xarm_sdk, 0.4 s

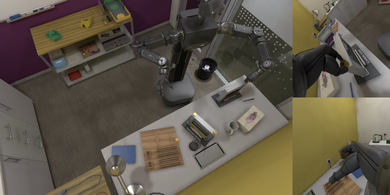R 562 -402 1297, 80 28 -53, 47 -84 27, 81, tips 13 -10 103, 18 89 104, 3 90 105, -11 90 102, -24 88 86. L 468 389 988, 0 0 -100, -32 95 0, 10, tips 15 -23 104, 14 -55 105, 5 -38 54, -9 -36 48, -18 -35 44. Base. Camera 1046 -633 2291, -43 8 -90, 22 98 -2
right.set_servo_cartesian([561.8, -401.8, 1296.5, 153.3, -53.7, 51.3])
right.set_gripper_position(850)
right.move_thumb(12.6, -10.4, 103.3)
right.move_index(17.7, 89.0, 104.3)
right.move_middle(3.3, 89.6, 105.3)
right.move_ring(-10.5, 89.9, 102.2)
right.move_little(-23.6, 87.9, 85.7)
left.set_servo_cartesian([467.8, 388.9, 987.9, -179.9, -0.1, -161.3])
left.set_gripper_position(111)
left.move_thumb(14.8, -23.4, 104.2)
left.move_index(13.7, -55.5, 105.2)
left.move_middle(5.2, -37.6, 54.1)
left.move_ring(-8.6, -36.0, 48.0)
left.move_little(-18.4, -34.7, 43.6)
base.move(0.0, 0.0, 0.0)

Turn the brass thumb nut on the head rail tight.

right.set_servo_cartesian([561.9, -401.8, 1296.4, 153.4, -53.7, 51.3])
left.set_servo_cartesian([468.0, 389.3, 987.9, -179.9, -0.2, -153.8])
left.set_gripper_position(150)
left.move_thumb(15.2, -20.6, 104.3)
left.move_index(12.1, -58.3, 105.2)
left.move_middle(5.2, -37.6, 52.9)
left.move_ring(-8.6, -35.1, 47.9)
left.move_little(-18.1, -34.6, 43.7)
